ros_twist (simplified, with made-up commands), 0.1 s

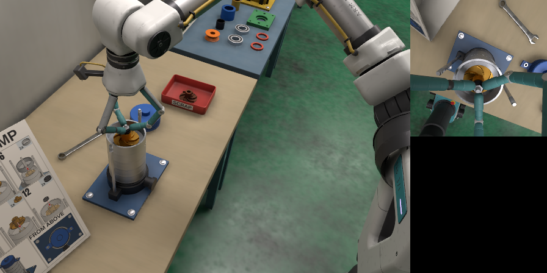R 601 -110 947, -1 0 -100, -17 -99 0, 13, tips 0 -13 167, 11 6 167, -11 7 167. Base. Camera 328 430 1573, 12 -69 -71, -95 -29 12

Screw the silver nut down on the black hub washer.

twist: {linear: {x: 0.000, y: 0.000, z: 0.000}, angular: {x: 0.00, y: 0.00, z: 0.00}}
gripper: {position: 0.023}
thumb: {thumb_x: 0.000, thumb_y: -0.034, thumb_z: 0.000}
index: {index_x: 0.021, index_y: 0.012, index_z: 0.000}
middle: {middle_x: -0.020, middle_y: 0.014, middle_z: 0.000}
cmd_vel: {linear: {x: 0.000, y: 0.000}, angular: {z: 0.00}}
